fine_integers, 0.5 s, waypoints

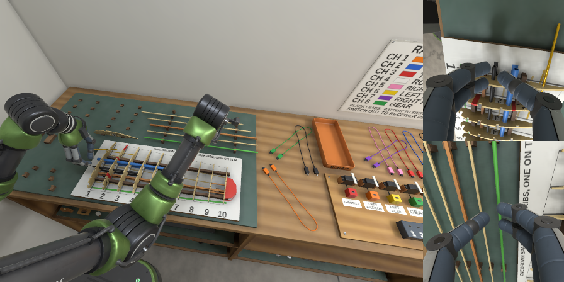R 667 -345 101, 14 3 -99, -97 -19 -14, 9, tips 0 -14 146, 12 12 147, -12 13 147. L 428 25 90, -18 -5 -98, 96 19 -19, 9, tips 0 14 146, 12 -12 146, -12 -13 147. Base. Camera 225 -468 650, 59 17 -79, 33 -94 4
66690,-34484,10091,-23390,19291,-1341,898,0,-1353,14622,1151,1231,14705,-1152,1279,14675,42778,2491,9016,-19199,-23307,2312,915,0,1385,14566,1152,-1199,14625,-1152,-1281,14686,0,0,0

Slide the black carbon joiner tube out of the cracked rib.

66698,-34488,10081,-23387,19289,-1339,917,0,-1326,14629,1151,1218,14708,-1151,1260,14674,42421,1966,5624,-19110,-23146,2369,889,0,1386,14565,1151,-1230,14636,-1152,-1300,14693,2,4,1
